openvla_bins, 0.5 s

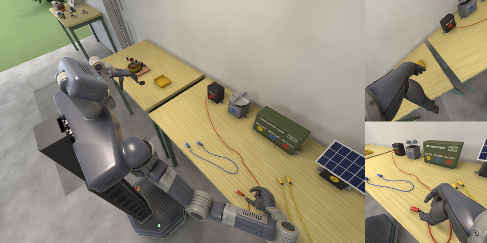R 308 337 803, -40 26 88, 58 -67 46, 15, tips 14 26 124, 15 68 125, 6 44 74, -10 41 66, -21 40 59. L -348 -237 1150, 12 63 77, -78 53 -32, 96, tips 15 12 123, 21 -106 124, 4 -106 125, -13 -107 122, -28 -104 102. Base. Camera 925, -12 -63 -77

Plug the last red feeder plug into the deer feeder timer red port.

113 140 164 128 128 128 40 128 128 128 128 128 128 128 128 128 128 128 128 128 128 128 128 128 128 128 128 128 255 128 128 128 128 128 128 128 128 128 128 128 128 128 128 128 128 128 128
